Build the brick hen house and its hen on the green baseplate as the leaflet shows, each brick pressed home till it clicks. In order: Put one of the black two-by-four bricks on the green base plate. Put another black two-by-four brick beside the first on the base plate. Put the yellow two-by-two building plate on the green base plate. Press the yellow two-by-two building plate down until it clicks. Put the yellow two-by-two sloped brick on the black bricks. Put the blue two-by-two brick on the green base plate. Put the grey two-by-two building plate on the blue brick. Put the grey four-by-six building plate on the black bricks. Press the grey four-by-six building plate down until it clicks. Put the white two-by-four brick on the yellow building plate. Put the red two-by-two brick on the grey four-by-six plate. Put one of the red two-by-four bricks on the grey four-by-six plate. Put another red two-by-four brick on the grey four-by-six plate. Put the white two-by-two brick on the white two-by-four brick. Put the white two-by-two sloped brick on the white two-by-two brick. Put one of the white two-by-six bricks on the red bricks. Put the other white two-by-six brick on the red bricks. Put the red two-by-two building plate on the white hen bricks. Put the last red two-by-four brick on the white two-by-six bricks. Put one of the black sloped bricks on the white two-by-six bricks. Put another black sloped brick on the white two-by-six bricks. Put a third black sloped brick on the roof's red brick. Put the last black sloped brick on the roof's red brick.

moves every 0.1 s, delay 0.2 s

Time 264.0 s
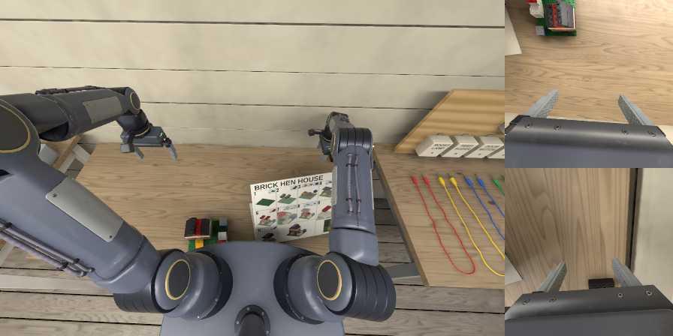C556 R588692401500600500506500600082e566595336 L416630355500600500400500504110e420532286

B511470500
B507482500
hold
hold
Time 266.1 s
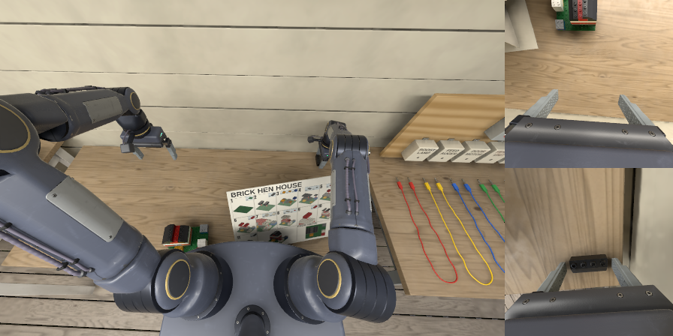C556 R590703400500600500507500600082e568603337 L416630355500600500400500504110e421532286

R500499499500500500460
R500499499
R500499499500500500460
R500499499500500500460
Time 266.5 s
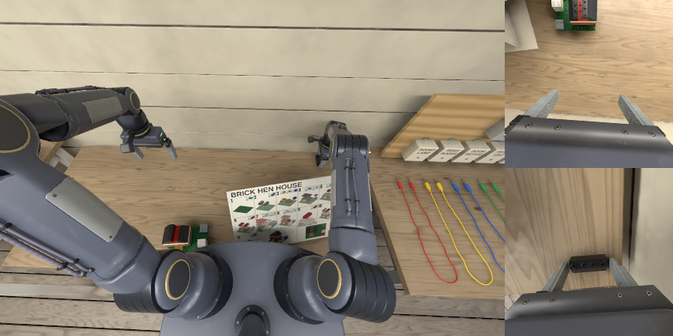C556 R590703400500600500507500600063e568602337 L416630355500600500400500504110e421532286

R500499499500500500490
R500499499500500500490
R500499499500500500490
hold
hold
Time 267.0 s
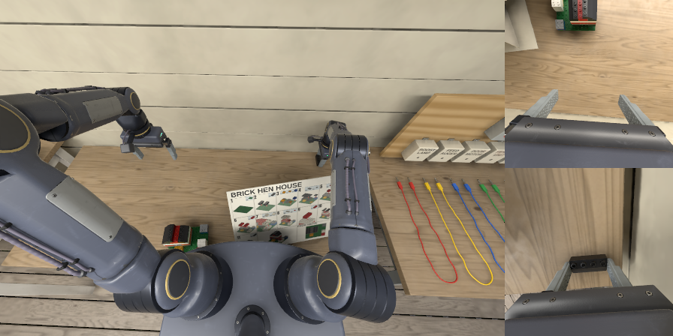C556 R590702400500600500507500600062e568602337 L416630355500600500400500504110e421532286

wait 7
R500491499
R497482498
R482474493
R466473487
R450475483500499500500
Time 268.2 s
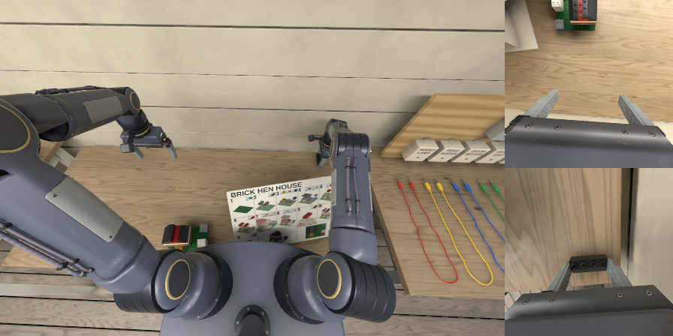C556 R589698399500600500507500600062e566595336 L416630355500600500400500504110e421532286

R442480479
R439485478500498500500
R439487478500498500500
R438489478500498500500
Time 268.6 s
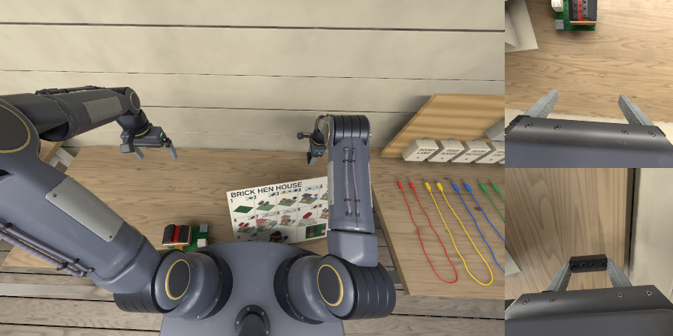C556 R568689393500600500506500600062e553578334 L416630355500600500400500504110e421532287

R438490478500498500500
R439490479499498500500
R439489479499498501500
R439490478500498501500
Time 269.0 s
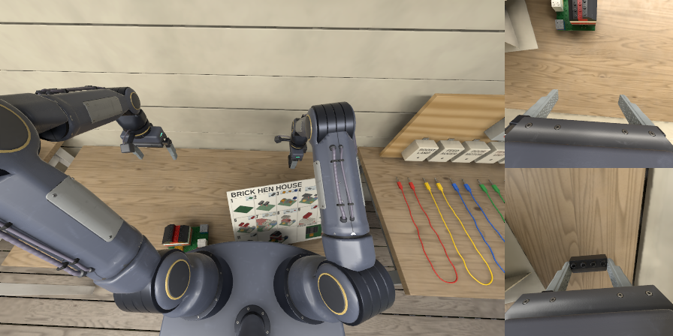C556 R542684384500600501503499600062e536569329 L416630355500600500400500504110e421532287

R439490478500498500500
R439489478500498500500
R439489479500497500500
R439490479
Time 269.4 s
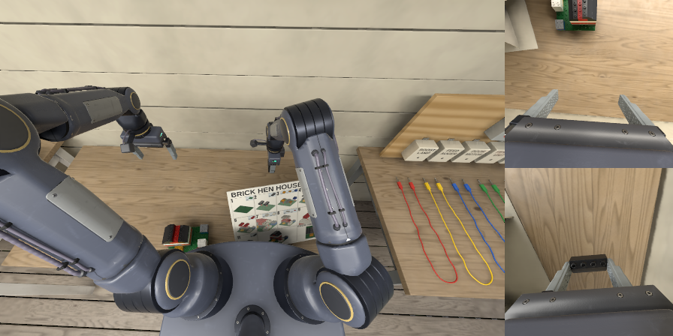C556 R519681377500600500500500600062e525565324 L416630355500600500400500504110e421532287

R440490479500498501500
R438489478500498501500
R440489478500498500500
R442490479
